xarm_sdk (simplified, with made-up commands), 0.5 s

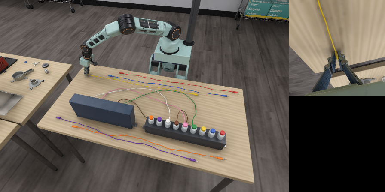R 284 -626 23, -1 -31 -95, 100 -2 0, 11. Base. Camera 1171 133 936, -63 -19 -75, -26 96 -3
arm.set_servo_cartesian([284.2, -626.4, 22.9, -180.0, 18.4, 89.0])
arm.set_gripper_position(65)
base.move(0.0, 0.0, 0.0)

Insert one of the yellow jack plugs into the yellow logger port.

arm.set_servo_cartesian([289.9, -619.4, 68.8, -179.7, 18.0, 96.6])
arm.set_gripper_position(0)
